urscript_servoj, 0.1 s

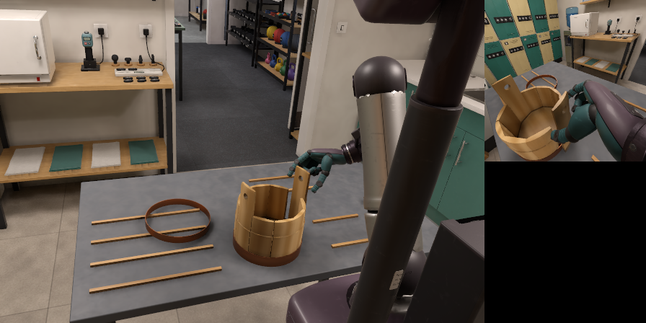R joints 4 31 -33 106 -106 -86 97, 470 -14 180, -23 65 -73, 89 45 11, 49, tips 15 3 125, 15 90 126, 6 44 74, -10 40 66, -21 39 60. Torso joints 669. Base. Camera -364 478 729, 83 -30 -47, -31 -95 7
servoj([0.0613, 0.5440, -0.5827, 1.8429, -1.8468, -1.5027, 1.6854])
rq_move(125)
set_thumb([0.015, 0.003, 0.125])
set_index([0.015, 0.090, 0.126])
set_middle([0.006, 0.044, 0.074])
set_ring([-0.010, 0.040, 0.066])
set_little([-0.021, 0.039, 0.060])
set_torso([0.669])
set_base([0.000, 0.000, 0.0000])

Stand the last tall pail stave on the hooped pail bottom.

servoj([0.0554, 0.5329, -0.5679, 1.8054, -1.8950, -1.5238, 1.5368])
rq_move(124)
set_little([-0.021, 0.039, 0.059])
set_base([0.000, 0.000, -0.0001])
